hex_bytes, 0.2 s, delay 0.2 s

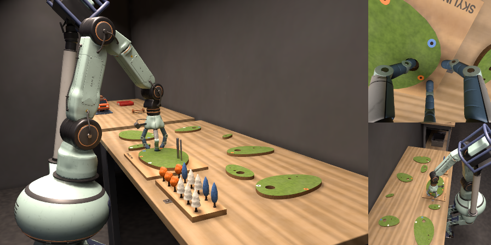R -143 381 1420, 0 100 -1, -20 1 98, 57, tips 0 -40 147, 30 19 146, -29 17 146. Base. Camera 397, -1 19 98, 100 4 0

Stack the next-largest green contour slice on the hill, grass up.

8008007E6800800800929800800800800800800800800800800800800
